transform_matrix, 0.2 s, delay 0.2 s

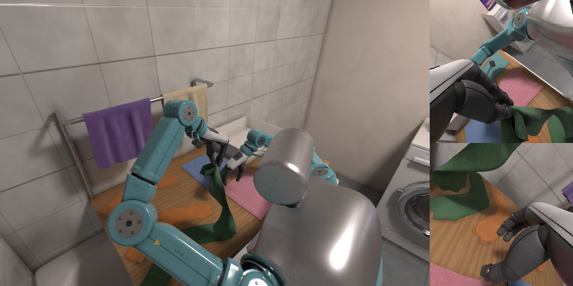R 464 -143 122, 6 16 -99, 34 92 17, 55, tips 15 12 124, 21 82 125, 4 82 125. L 398 31 352, 0 0 -100, 25 97 0, 0, tips 14 -38 125, 21 -49 125, 4 -49 125. Base. Camera 30 456 762, 57 -64 -51, -75 -66 -1
right matrix: -0.937 0.344 0.057 0.464 0.349 0.923 0.161 -0.143 0.003 0.171 -0.985 0.122; gripper: 0.055; thumb: 0.015 0.012 0.124; index: 0.021 0.082 0.125; middle: 0.004 0.082 0.125
left matrix: -0.969 0.247 0.004 0.398 0.247 0.969 0.000 0.031 -0.004 0.001 -1.000 0.352; gripper: 0.000; thumb: 0.014 -0.038 0.125; index: 0.021 -0.049 0.125; middle: 0.004 -0.049 0.125
base: 0.000 0.000 0.000

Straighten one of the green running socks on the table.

right thumb: 0.015 0.011 0.124
left matrix: -0.971 0.241 0.004 0.404 0.241 0.971 0.000 0.042 -0.004 0.001 -1.000 0.317; thumb: 0.016 -0.050 0.121; index: 0.021 -0.041 0.122; middle: 0.005 -0.047 0.124
